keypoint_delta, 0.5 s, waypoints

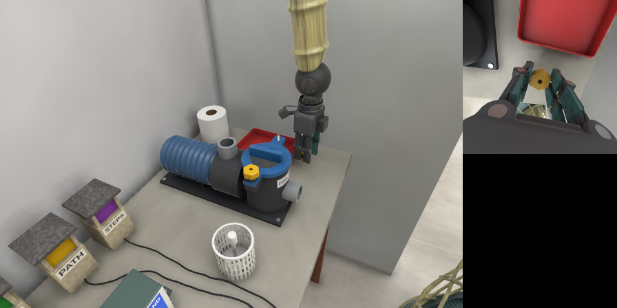R 167 526 647, -1 100 1, 62 0 78, 34. Base. Camera 596, -7 62 78, 99 11 0

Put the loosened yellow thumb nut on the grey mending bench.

R499544502505499502504499491 B500500500
